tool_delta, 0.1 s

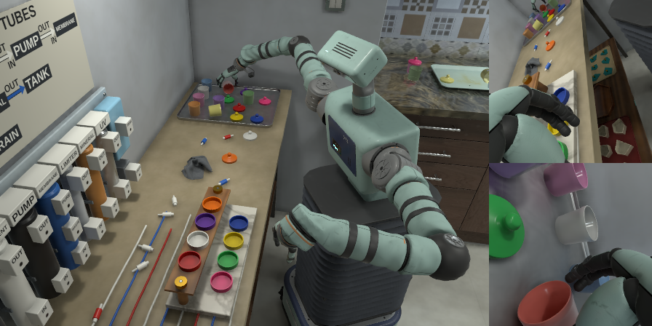R -80 820 1784, -7 92 39, -99 0 -17, 66, tips 12 0 104, 20 79 105, 5 79 105. L 97 724 639, 0 100 0, 30 0 -95, 43, tips 13 -11 104, 20 -67 105, 5 -67 105. Base. Camera 1727, 0 59 81, 100 0 0

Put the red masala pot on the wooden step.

R505501510500500500500t500500500i500500500m500500500 L500500500500500500501t500500500i500500500m499500500 B500500500
